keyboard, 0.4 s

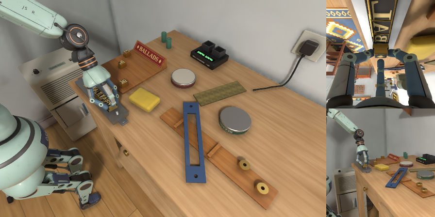R -197 531 452, 35 87 -36, 92 -26 28, 23, tips 0 -23 146, 20 13 147, -10 6 142. Base. Camera 1577, 0 78 63, 100 0 0

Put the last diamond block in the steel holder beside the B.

> a6 f2 w7 q2 l1 x15 index 1 -2 -1
